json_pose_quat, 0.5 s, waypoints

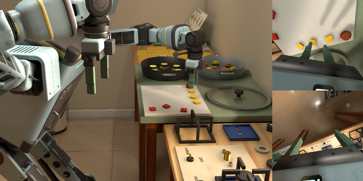R 339 -366 311, 0 0 -100, 0 100 0, 110. L 572 309 74, 0 0 -100, 28 96 0, 36. Base. Camera 606 -1213 629, -18 91 -36, 98 19 0
{"right": {"position": [0.339, -0.366, 0.311], "rotation": [0.000, 0.000, 1.000, 0.000], "gripper": 0.110}, "left": {"position": [0.572, 0.309, 0.074], "rotation": [0.001, 0.143, 0.990, 0.001], "gripper": 0.036}, "base": [0.000, 0.000, 0.000]}

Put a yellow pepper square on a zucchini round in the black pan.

{"right": {"position": [0.339, -0.365, 0.311]}, "left": {"position": [0.578, 0.288, 0.050], "rotation": [0.000, 0.136, 0.991, 0.000]}}
